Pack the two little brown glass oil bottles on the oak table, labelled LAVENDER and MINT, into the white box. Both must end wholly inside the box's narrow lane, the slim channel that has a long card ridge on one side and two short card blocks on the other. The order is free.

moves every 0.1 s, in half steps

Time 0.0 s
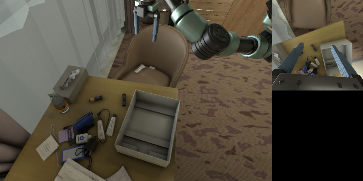C554 R509601396500600500581500442080e554570345

hold
R497508498
R489522494499504502496e505494491
R480540490495516509500e510488480
R471554485489530517495e512492474
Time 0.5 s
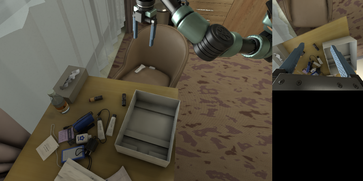C554 R506608395495600497576502435071e555569343

R468558483484540521500e508504476
R472552484481548521496
R475544486478552519500
R477538487475552516496
R478538486473552512500
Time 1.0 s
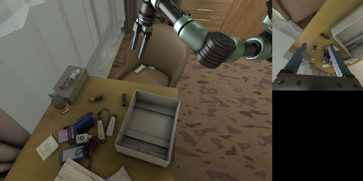C554 R498621390474595485538496408063e556572338

R480536487473552509495
R480536487471552505500e500500500
R480538487467550500496e498498506
R481538488468550496500e494504511
R483538489468550493497e494506511
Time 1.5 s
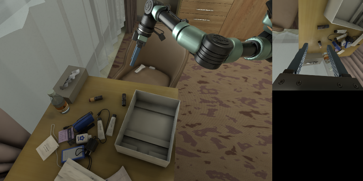C554 R493632387463589473491468406051e555573339

R483538487467548490500e493506512
R484538488467548484500e491506518
R485540486469546478500
R485540486470546477497
R487540487472546474500
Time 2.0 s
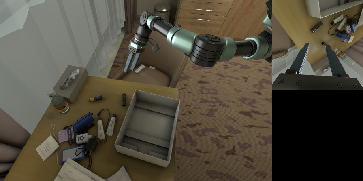C554 R489642383463586465450450430048e553576343

R487538487472544471500
R487538487474542468500
R490538487477542465500
R491540485479542461500e489518534
R491544485481542460500e488520541
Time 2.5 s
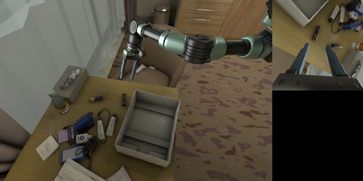C554 R485654379478587456411464474048e550581351

R488552483485538461500
R486560479489534461500
R489556479492524471500
R491542483495514486500
R494524488498506496500
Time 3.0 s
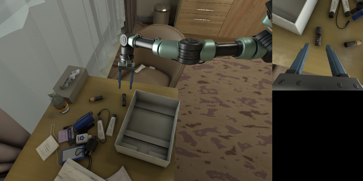C554 R483667374490588453401487497048e548592361

hold
hold
hold
hold
R498508496
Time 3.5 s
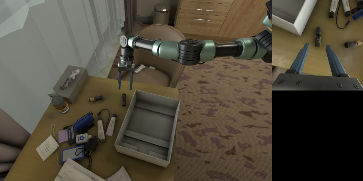C554 R482668374490588453401487498048e548592361

R496518489
R495530481
R494540475
R495538476
R496532482
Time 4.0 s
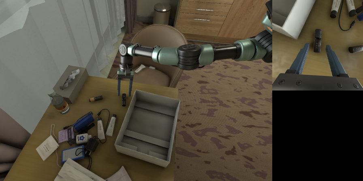C554 R481677368490588453401487498048e548598360

R498522486
R499516492
R498508496
hold
hold
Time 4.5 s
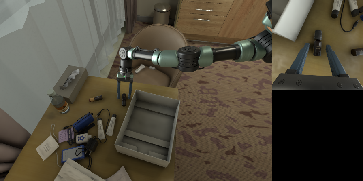C554 R481680367490588453401487498048e548600360

R500500500500498500460
R500500500500498500460
R500500500500500500460
R500500500500500500472
hold
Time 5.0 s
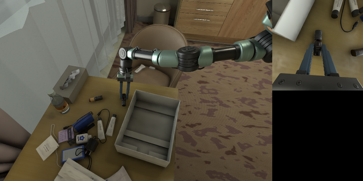C554 R481680367490588453401487497023e548600360

hold
hold
hold
R500484500e501482496
R500466500502500501500
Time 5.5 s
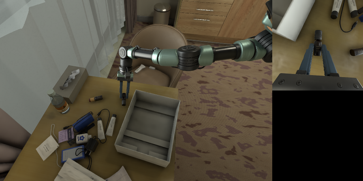C554 R480677367490588453401487497023e548599360

R500436500502492507500
R500414500505484514500
R500412497509472525500
R501422496513460533500e510444457
R503436492514456534500
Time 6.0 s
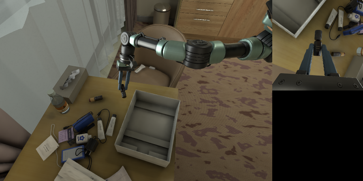C554 R481656366482588456410467471023e550585350

R503448490514454534500
R504458488517454533500
R507464485519454535500
R508468483520454533500
R509470482522454530500e522480459
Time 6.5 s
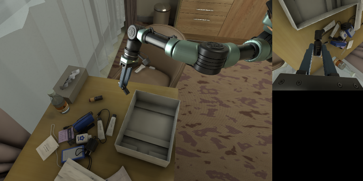C554 R482645362471588462445452431023e555578337

R511474479522454530500
R514478475524454528500
R515482474525454527500
R514486473526452525500
R515490471526452525500e530500458
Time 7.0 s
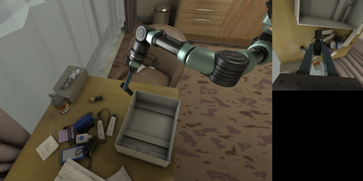C554 R486640355464588468494464407023e562576325

R518492471527454524500e533500457
R519494469527454524500
R519498469529452522500
R519498469528452519500
R517500468529454518500
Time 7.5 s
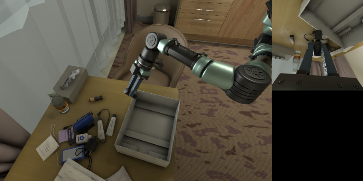C554 R491639347459587474541492409023e572579313

R519500469532454517500e538518464
R519500469532452517500e538518466
R519500469532452514500e540522468
R519500469533452513500e536526472
R519502469531452512500e538526474
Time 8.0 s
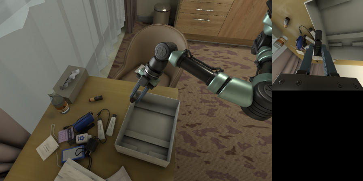C554 R497639338456588482576525440023e583585304

R519502469531452512500e538524476
R520500470533452510500
R520500470534452508500
R520502467534452506500
R520502467532452504500
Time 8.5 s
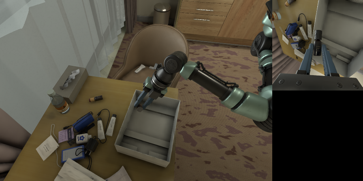C554 R502639329456589489590544490023e593593298

R519502469533452503500e535520487
R520502470533452503500
R522502469533450500500
R520504470531450499500
R520504470532452497500
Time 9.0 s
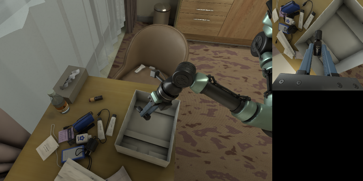C554 R508640321458591497580539545023e601600295

R522504469532452497500e526516495
R522504464532450494500
R525506461530450493500
R529508456529450492500
R533512450529452489500
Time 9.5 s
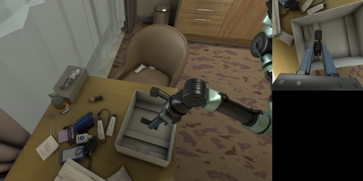C554 R514641312462593505554517583023e608605295

R537518442526458490500e532512497
R540524438520464490500e538510496
R533524450512478494500
R520520467504492498500
R508510486500498500500
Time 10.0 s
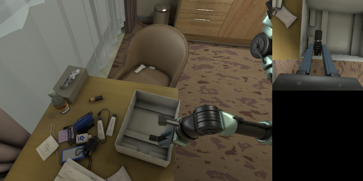C554 R523647298466594511530500596023e616609294

hold
hold
R497512500
R497530500500500497500
R497558500499500494500
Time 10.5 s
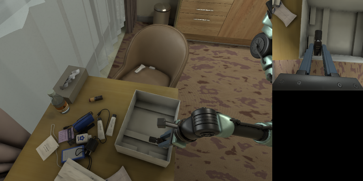C554 R523652297468594510529500596023e616611295

R497580500498500493500e493528510
R500588500498500493500e494530511
R501584498498500493500e494528511
R500564500
R500542500
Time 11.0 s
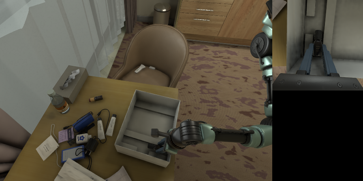C554 R522672297473596509530500596023e615618298

R502526501
R500514500
R500508500
R500504500500500500510
hold
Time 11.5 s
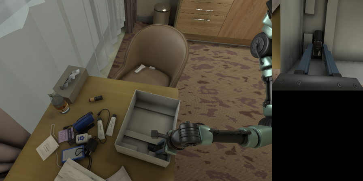C554 R523676298473596509530500596033e615621298

hold
hold
hold
hold
R500490500
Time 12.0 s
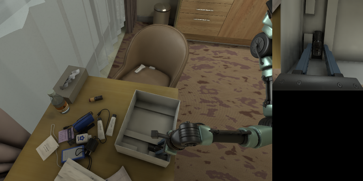C554 R523676298473596509530500596033e615621298

R500474500
R500450500
R499432502e495464486
R498418503e492454484
R493414510e487456487
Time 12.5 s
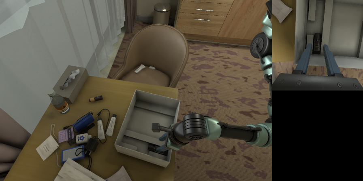C554 R522659298472596508529500596033e614613296

R476424527500500503500e476466495
R461440544501500506504e463482502
R450462558501500508500e443542524
R444478563500500510506e424594553
R440492568501496511500e413612580
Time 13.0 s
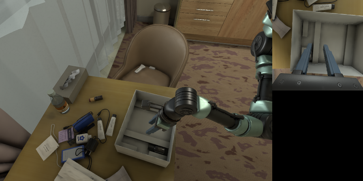C554 R510646312466593509529502596033e601619301

R439500569503490512510e414600595
R436506570503486512500e420584607
R435506571505482514507e427570615
R436508570506478512500e436556620
R436508570505476514500e445542624
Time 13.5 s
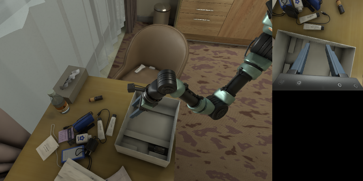C554 R492648331454588507513499599045e579640330

R435512568505474514500e456530625
R433514567505474514503e465520624
R434516566502476514500e474512626
R436520564499476514500e482504628
R434524563499476514500e488492630
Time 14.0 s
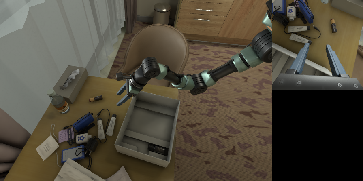C554 R477653348444583499493496600048e570645365

R434528560500476513500e490476631
R435532558501478511500e490460624
R438538558501480508500e489444613
R443540554501486506500e487438589
R448540551502492504500e484436563
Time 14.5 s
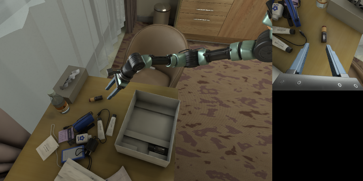C554 R459665365439579489474494596048e567633395

R460528535e484448538
R473514522500498503500e488464519
R484504511e494482508
Re498492503
hold
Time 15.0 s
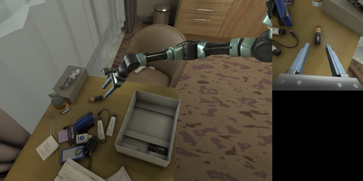C554 R454669369439578488473493596048e565625401

hold
hold
hold
R493506500
R487516497e490490493
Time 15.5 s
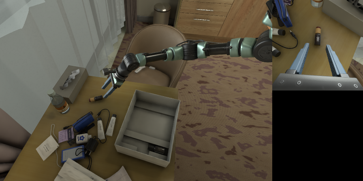C554 R453669369439578488473493596048e564625400

R476528495500498500500e482474491
R471538495e475464486
R472534496e478464483
R478526496e479466481
R485518496e479468484
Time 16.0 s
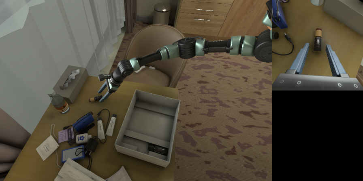C554 R447678367439578488472493596048e558616396

R488512499e487474487
R493506502499500502500
hold
hold
R501500498500500500460
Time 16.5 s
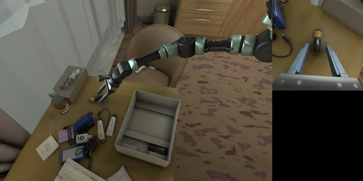C554 R445679367438578487472493596048e556613394

R501500498500500500460
R500500500500500500460
R500500500501500498470
R500500500
R500500500500500500500
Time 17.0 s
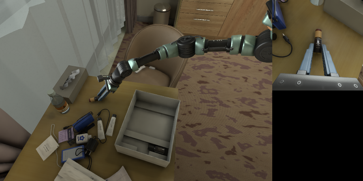C554 R446679367439578488472493596022e556613394

hold
hold
R501490498
R502474497
R504450495
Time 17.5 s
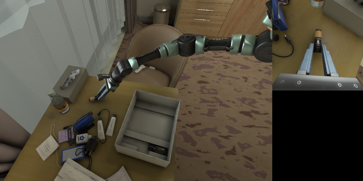C554 R446676367438578488472493596022e556612396

R509428489498502499500
R517416481498506496500
R525412471497510490500e496446515
R535418458495514486500e492444504
R543428447495518486500e492452497
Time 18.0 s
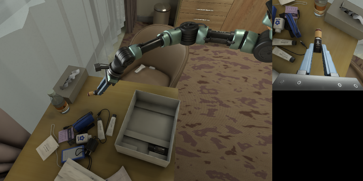C554 R452654361442581490479497598022e556600400

R552444436495522486500e491462488
R558458431497522488500e489468481
R561472428497524490500e490472480
R563484425498524493500
R563494425498524493500
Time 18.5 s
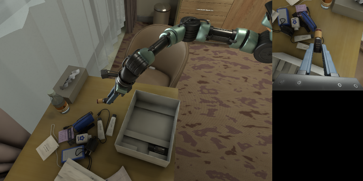C554 R469644339450586500502501600022e553592396

R563498422499524494500
R563502422501524496500
R561504424501524498500
R563504425502522501500
R563506425502518504500e488498440
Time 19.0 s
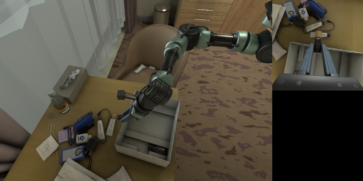C554 R485644320452587511522500598022e549591381

R556508430500514503500e491496443
R548510438500508500500
R534510456500504500500
R521508473
R510504487
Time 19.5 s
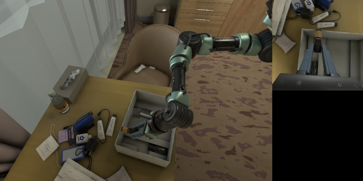C554 R497647306452586515529500596022e547592369

hold
hold
R500512500
R500530500
R500558500
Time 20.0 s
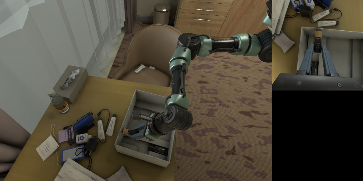C554 R497651305452586515529500596022e547593369

R500580500
R501590498
R501586498e505538494
R500566500e504524495
R499542502
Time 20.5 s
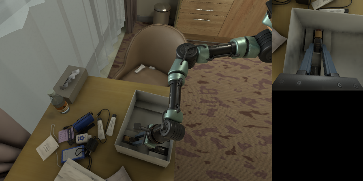C554 R497673305452586515529500596022e548604367

R502526501
R500514500
R500508500
R500506500500500500511
hold
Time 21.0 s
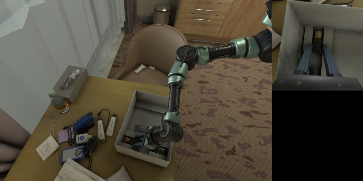C554 R497676305452586515529500596033e549606367

hold
hold
hold
hold
R500486500
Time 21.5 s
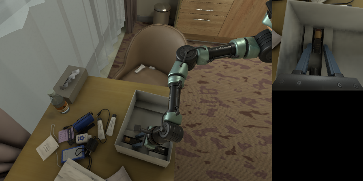C554 R497676305452586515529500596033e549606367

R500468500
R500442500
R500418500498500499540
R503402500496498499540
R506396502492498501540
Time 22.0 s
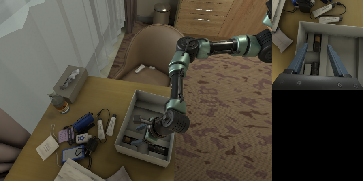C554 R497658305452587513528502596054e548598370

R517404508489498501500e499452537
R529418512489498501500
R529444512493498502500
R520470510
R509490505
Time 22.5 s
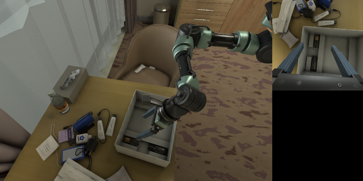C554 R503639308450587505527509596080e548589379

hold
R500500500
hold
hold
hold
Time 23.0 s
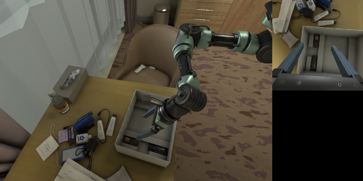C554 R504639308450587506527509596080e548589379

hold
hold
hold
hold
hold
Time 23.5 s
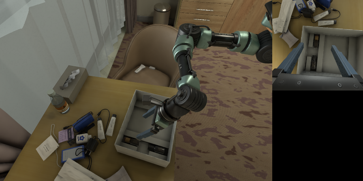C554 R504639308450587506527509596080e548589379

hold
hold
hold
hold
hold
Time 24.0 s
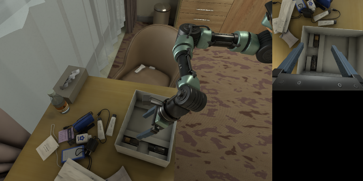C554 R504639308450587506527509596080e548589379

done
